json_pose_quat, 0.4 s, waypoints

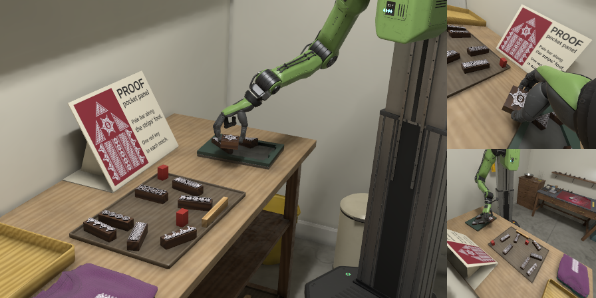R 415 -373 109, 18 11 -98, 70 -71 5, 52, tips 15 13 124, 24 80 125, 6 81 126, -10 43 56. Base. Camera 1673 1028 854, -61 -69 -39, -76 65 3
{"arm": {"position": [0.415, -0.373, 0.109], "rotation": [0.016, -0.918, -0.382, -0.107], "gripper": 0.052, "thumb": [0.015, 0.013, 0.124], "index": [0.024, 0.080, 0.125], "middle": [0.006, 0.081, 0.126], "ring": [-0.010, 0.043, 0.056]}, "base": [0.000, 0.000, 0.000]}

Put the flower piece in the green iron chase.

{"arm": {"gripper": 0.038, "thumb": [0.016, 0.034, 0.121], "index": [0.024, 0.069, 0.124], "middle": [0.006, 0.071, 0.124]}, "base": [0.000, 0.000, -0.192]}
